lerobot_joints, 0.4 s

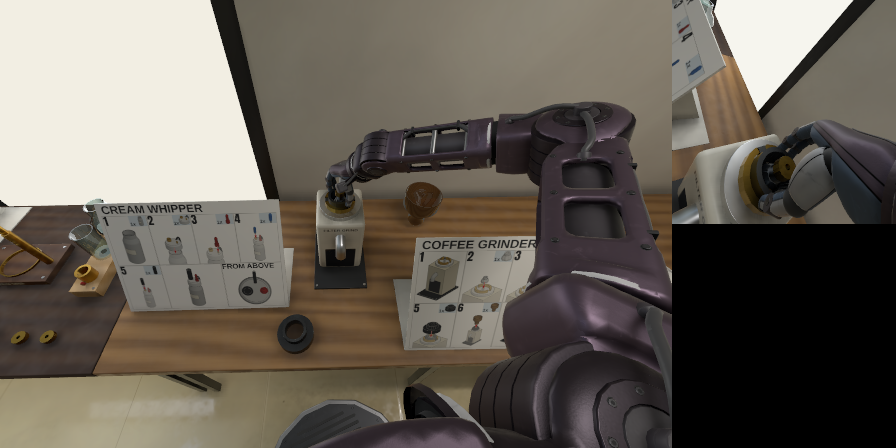R joints 95 54 -117 99 59 -39 51, 557 -217 247, 0 1 -100, 98 22 0, 51, tips 13 8 105, 21 72 106, 5 72 105, -8 36 47, -18 35 43. Torso joints 749. Base. Head -22 51. Camera 122 -31 724, 58 -23 -78, -37 -93 0
{"j1.pos": 95.2, "j2.pos": 54.2, "j3.pos": -116.7, "j4.pos": 99.2, "j5.pos": 58.9, "j6.pos": -38.6, "j7.pos": 51.2, "grip.pos": 63, "thumb_x.pos": 12.6, "thumb_y.pos": 8.5, "thumb_z.pos": 104.6, "index_x.pos": 21.0, "index_y.pos": 72.2, "index_z.pos": 105.7, "middle_x.pos": 5.3, "middle_y.pos": 71.6, "middle_z.pos": 105.3, "ring_x.pos": -8.4, "ring_y.pos": 36.4, "ring_z.pos": 46.8, "little_x.pos": -18.3, "little_y.pos": 35.4, "little_z.pos": 43.0, "t1.pos": 749.3, "forward.pos": 0.0, "left.pos": 0.0, "turn_left.pos": 0.0, "pan.pos": -21.8, "tilt.pos": 51.2}

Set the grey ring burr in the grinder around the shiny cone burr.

{"j1.pos": 94.9, "j2.pos": 54.1, "j3.pos": -116.6, "j4.pos": 99.2, "j5.pos": 58.5, "j6.pos": -38.5, "j7.pos": 51.6, "grip.pos": 45, "thumb_x.pos": 15.0, "thumb_y.pos": 26.5, "thumb_z.pos": 102.1, "index_x.pos": 19.6, "index_y.pos": 63.8, "index_z.pos": 105.1, "middle_x.pos": 5.1, "middle_y.pos": 62.3, "middle_z.pos": 103.7, "ring_x.pos": -8.5, "ring_y.pos": 36.2, "ring_z.pos": 46.5, "little_x.pos": -18.0, "little_y.pos": 35.4, "little_z.pos": 43.1, "t1.pos": 749.4, "forward.pos": 0.1, "left.pos": 0.0, "turn_left.pos": 0.0, "pan.pos": -21.8, "tilt.pos": 51.2}
